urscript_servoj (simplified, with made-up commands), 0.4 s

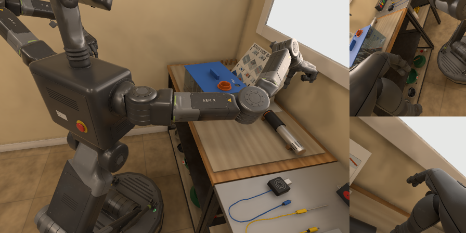R joints 91 61 -66 59 41 -71 46, 593 -649 294, 17 -19 -97, 62 -74 26, 96, tips 15 -11 123, 23 103 125, 7 104 125, -10 40 66, -22 39 59. L joints 6 124 -12 110 -20 73 84, 298 354 269, 0 0 -100, 9 100 0, 68, tips 15 -5 124, 24 -88 125, 6 -89 126, -10 -40 66, -22 -39 60. Torso joints 283. Base. Camera -328 -523 719, 66 35 -66, 50 -87 4
right: servoj([1.5847, 1.0679, -1.1502, 1.0337, 0.7123, -1.2386, 0.8053])
right: rq_move(0)
right: set_thumb([0.015, -0.011, 0.123])
right: set_index([0.023, 0.103, 0.125])
right: set_middle([0.007, 0.104, 0.125])
right: set_ring([-0.010, 0.040, 0.066])
right: set_little([-0.022, 0.039, 0.059])
left: servoj([0.1100, 2.1674, -0.2067, 1.9267, -0.3556, 1.2691, 1.4621])
left: rq_move(73)
left: set_thumb([0.015, -0.005, 0.124])
left: set_index([0.024, -0.088, 0.125])
left: set_middle([0.006, -0.089, 0.126])
left: set_ring([-0.010, -0.040, 0.066])
left: set_little([-0.022, -0.039, 0.060])
set_torso([0.283])
set_base([0.000, 0.000, 0.0000])

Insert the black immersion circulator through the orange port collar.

right: set_index([0.024, 0.104, 0.125])
right: set_middle([0.006, 0.104, 0.125])
right: set_little([-0.021, 0.039, 0.059])
left: servoj([0.1082, 2.1678, -0.2053, 1.9261, -0.3555, 1.2694, 1.4623])
left: set_index([0.024, -0.089, 0.125])
set_base([-0.003, -0.008, 0.0367])
